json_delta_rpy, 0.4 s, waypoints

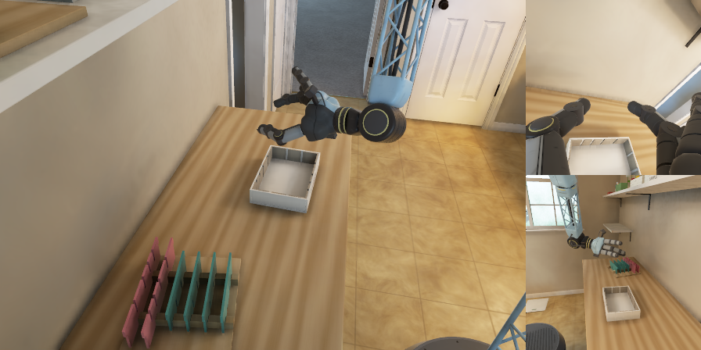R 673 -349 286, 81 -54 -22, -42 -81 40, 64, tips 0 -52 176, 30 125 157, 0 35 178, -30 125 157. Base. Camera 689 547 757, 1 -80 -60, -100 -3 2

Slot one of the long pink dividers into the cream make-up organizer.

{"arm": {"position": {"x": 85.2, "y": 61.0, "z": -23.4}, "rotation": {"roll": -5.9, "pitch": 18.2, "yaw": 4.2}, "grip": 0.20, "thumb": {"thumb_x": 0.0, "thumb_y": 17.7, "thumb_z": 0.0}, "index": {"index_x": 0.0, "index_y": 0.1, "index_z": -0.1}, "middle": {"middle_x": 0.0, "middle_y": -18.0, "middle_z": 0.0}, "ring": {"ring_x": 0.0, "ring_y": 0.0, "ring_z": -0.1}}, "base": {"forward": -0.1, "left": 0.0, "turn_left": 0.0}}
